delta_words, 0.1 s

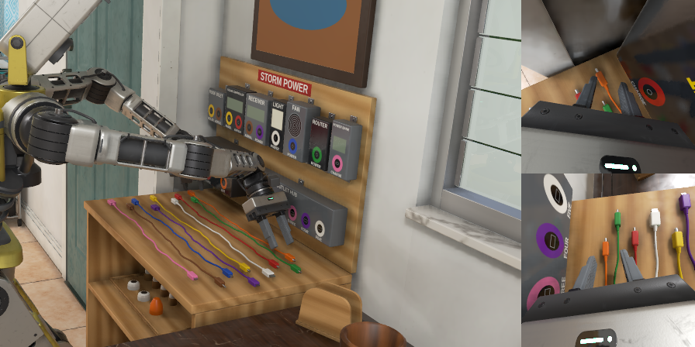R 97 626 1633, 43 77 -48, -75 0 -66, 43. L -160 627 2060, 13 77 62, 99 -5 -15, 39. Base. Camera 665, 2 27 96, 100 -7 0

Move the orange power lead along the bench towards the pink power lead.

R down 4 near 2 cw 1 L left 1 down 5 away 2 tipaway 0
